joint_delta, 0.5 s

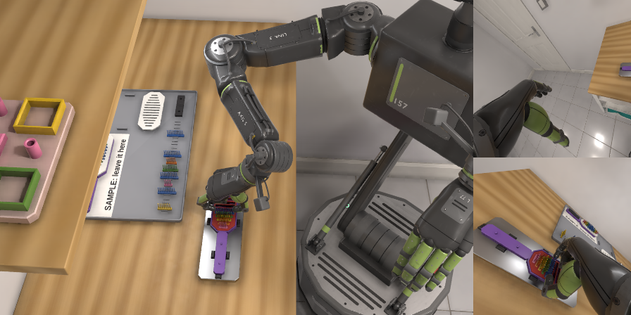R joints 78 41 -89 109 46 -103 115, 494 -218 30, 0 0 -100, 66 -75 0, 24, tips 16 20 106, 16 73 108, 6 43 69, -10 41 62, -21 40 56. L joints 117 49 -76 105 85 -98 56, 463 201 351, 0 0 -100, -100 0 0, 96, tips 15 12 123, 21 -106 124, 4 -106 125, -13 -107 122, -28 -104 102. Torso joints 342. Base. Camera 938 279 1087, -43 -44 -79, -70 71 -1

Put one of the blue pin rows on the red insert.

R500500500500500500500506t500496500i499504500m500500502r500500501l500500502 B500500500
